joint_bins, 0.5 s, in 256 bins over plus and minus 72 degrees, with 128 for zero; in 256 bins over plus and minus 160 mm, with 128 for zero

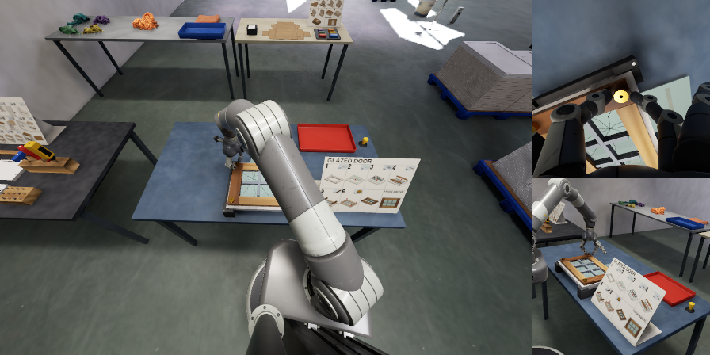R joints -46 53 -7 76 -9 60 37, 555 441 921, 0 0 -100, 96 -28 0, 30, tips 0 -28 176, 30 123 158, 0 26 178, -30 124 157. Torso joints 824. Base. Head 11 57. Camera 9 170 1680, 53 10 -84, 19 -98 0

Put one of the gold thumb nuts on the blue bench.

112 132 102 128 154 132 214 31 128 132 128 128 128 128 128 124 128 128 128 128 128 128 128 128 128 128
